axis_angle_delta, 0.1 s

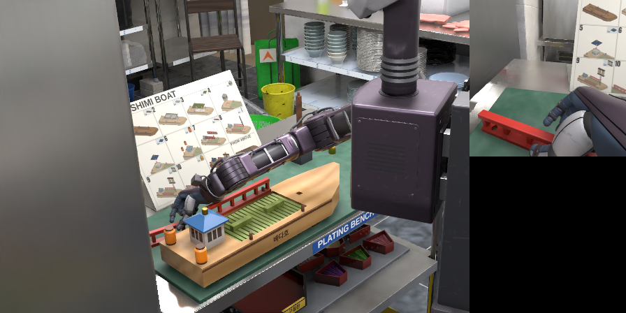R 592 -25 875, 32 51 -80, 84 -54 -1, 16, tips 13 19 105, 13 60 105, 5 36 62, -8 34 55, -18 32 50. Base. Camera -238 1085 1673, 46 -78 -42, -88 -47 -7

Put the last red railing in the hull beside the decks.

position: 0.0 0.0 -0.6; rotation: 0.00 -0.88 -0.47 0.6; gripper: 1.6; thumb: 0.0 -0.1 0.0; index: 0.0 0.0 0.0; middle: 0.0 0.0 0.0; ring: 0.0 0.0 0.0; little: 0.0 0.0 0.0
base: 0.0 0.0 0.0
